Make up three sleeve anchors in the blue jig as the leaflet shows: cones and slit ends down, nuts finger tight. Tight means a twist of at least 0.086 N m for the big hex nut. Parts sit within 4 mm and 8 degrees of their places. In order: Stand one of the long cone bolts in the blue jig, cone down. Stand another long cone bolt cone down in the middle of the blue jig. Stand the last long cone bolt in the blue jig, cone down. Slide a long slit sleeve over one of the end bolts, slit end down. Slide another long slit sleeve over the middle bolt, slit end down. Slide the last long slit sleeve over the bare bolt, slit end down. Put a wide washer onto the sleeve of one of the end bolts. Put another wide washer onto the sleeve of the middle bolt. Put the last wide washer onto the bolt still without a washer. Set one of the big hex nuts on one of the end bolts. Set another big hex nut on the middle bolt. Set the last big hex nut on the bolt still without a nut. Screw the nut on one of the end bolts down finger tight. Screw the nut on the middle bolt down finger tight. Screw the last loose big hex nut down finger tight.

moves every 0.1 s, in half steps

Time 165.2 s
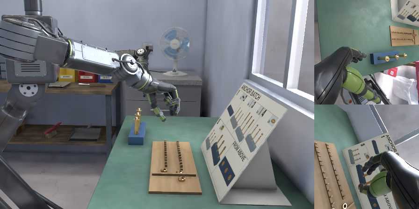C513 R515567491535594497573474563030t515525624i524570625m506569625r490540566l478539560e425509428 L481565627453536419426434514096t515512623i521394624m504394625r487393622l472396602e409539676

R519554465507530522500
R519556463507530520500
R519556463507530520500
R521556463507530522500
R521554465507530520500
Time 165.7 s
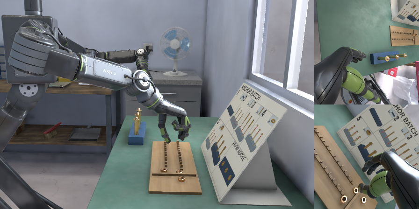C513 R520584481514599497592488538030t515525624i524570625m506569625r490540566l478539560e432517431 L481565627453536419426434514096t515512623i521394624m504394625r487393622l472396602e409539676

R519552465505528518500
R515544470504524516500e522520513
R511532478504518512500e520512511
R508516486502512506500
hold
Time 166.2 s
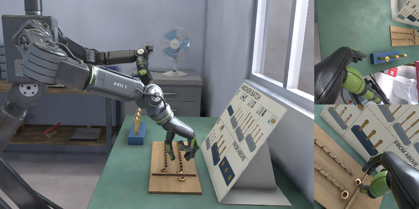C513 R524595474500600501598499519030t515525624i524570625m506569625r490540566l478539560e437522434 L481565627453536419426434514096t515512623i521394624m504394625r487393622l472396602e409539676

hold
hold
hold
hold
R498514498500502502500
R498530496
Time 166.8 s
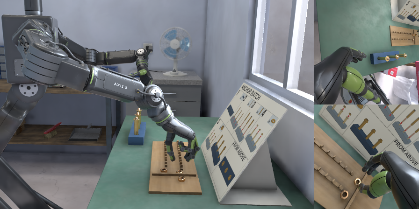C513 R524596474500600500598500518030t515525624i524570625m506569625r490540566l478539560e437522434 L481565627453536419426434514096t515512623i521394624m504394625r487393622l472396602e409539676

R498536496498502500500
R498530498
R496524500
R496518500500500500500
R498514500
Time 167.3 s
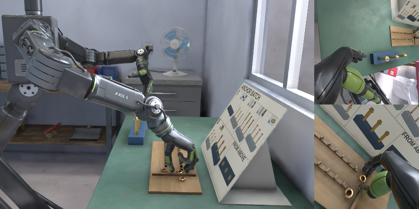C513 R524603473500600500599500517030t515524624i524570625m506569625r490540566l478539560e438525436 L481565627453536419426434514096t515512623i521394624m504394625r487393622l472396602e409539676

R498516500
hold
R496516498
hold
hold
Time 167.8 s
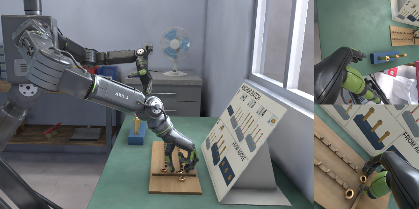C513 R524604474499600500599501517031t514524624i524570625m506569625r490540566l478539560e439526436 L481565627453536419426434514096t515512623i521394624m504394625r487393622l472396602e409539676

R496508496t502505500i500495500m500496500
R496500496t501505500
R498498498t501505500i500495500m500496500
Rt501505500i500495500m500495500
Rt501505500i500495500m500495500
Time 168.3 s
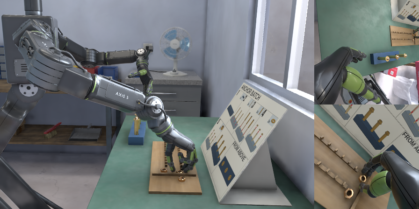C513 R524604473499600500599501517021t515527624i524563626m506565625r490540566l478539560e438526436 L481565627453536419426434514096t515512623i521394624m504394625r487393622l472396602e409539676

Rt500505500i500495500m500495500
Rt500504500i500494500m500494500
Rt500504500i500494500m500494500
Rt500505500i500499500m500493499
Rt500505500m500493499
